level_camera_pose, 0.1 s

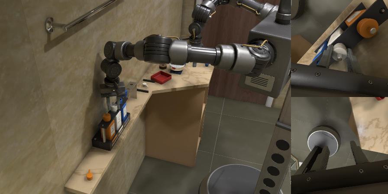R 275 731 1474, 0 100 0, -12 0 99, 52. L -150 780 1102, -1 100 0, -97 0 -23, 33. Base. Camera 1743, 0 55 84, 100 0 0
R569683618500600500488500599052 L462695525499600500403500477033 B500500500

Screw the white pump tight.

L463695525500600500405500531023
